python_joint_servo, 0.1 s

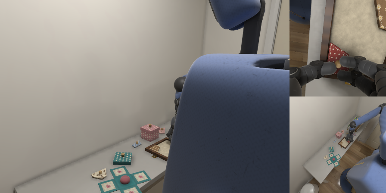R joints 106 50 -116 133 -74 -2 150, 546 -256 27, 0 0 -100, 94 34 0, 3, tips 0 -14 158, 15 13 160, -15 10 159. Torso joints 618. Base. Camera -231 486 578, 82 -52 -24, -53 -84 2
arm.servo_j([1.847, 0.881, -2.026, 2.327, -1.284, -0.039, 2.621])
arm.gripper.move(0.003)
arm.move_thumb(0.000, -0.014, 0.158)
arm.move_index(0.015, 0.013, 0.160)
arm.move_middle(-0.015, 0.010, 0.159)
torso.move(0.618)
base.move(0.000, 0.000, 0.000)

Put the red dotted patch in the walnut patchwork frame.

arm.servo_j([1.848, 0.882, -2.026, 2.327, -1.285, -0.038, 2.621])
arm.gripper.move(0.000)
arm.move_thumb(0.000, -0.013, 0.158)
arm.move_index(0.015, 0.009, 0.159)
